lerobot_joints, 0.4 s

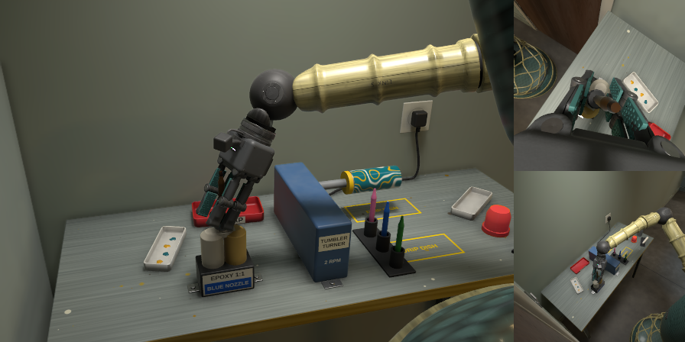R joints 120 37 66 105 133 56 137, 699 10 158, -6 51 -86, 99 11 0, 31. Torso joints 491. Camera -46 263 613, 83 -37 -43, -41 -91 -1
{"j1.pos": 120.4, "j2.pos": 37.0, "j3.pos": 66.2, "j4.pos": 105.2, "j5.pos": 133.2, "j6.pos": 55.8, "j7.pos": 136.6, "grip.pos": 27, "t1.pos": 491.4}

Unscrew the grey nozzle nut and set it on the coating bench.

{"j1.pos": 115.2, "j2.pos": 35.1, "j3.pos": 71.4, "j4.pos": 99.2, "j5.pos": 137.5, "j6.pos": 68.2, "j7.pos": 115.7, "grip.pos": 0, "t1.pos": 491.5}
